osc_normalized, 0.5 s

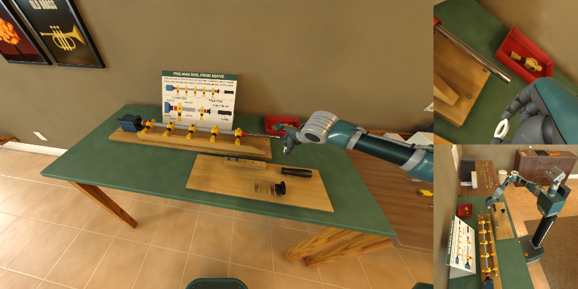R 563 -298 83, -1 0 -100, 98 -20 -1, 13, tips 15 27 125, 15 66 125, 6 44 63, -10 43 56, -22 41 51. Base. Head 0 44. Camera 134 -5 528, 72 0 -70, 0 -100 0

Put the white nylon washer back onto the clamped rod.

[0.501, -0.109, -0.057, 0.000, 0.000, 0.000, 1.00, 0.000, 0.000, 0.000, 0.000, 0.000, 0.000, 0.000, 0.000, 0.000, 0.000, 0.000, 0.000, 0.000, 0.000, 0.000, 0.000, 0.000, 0.000, 0.000, 0.000]
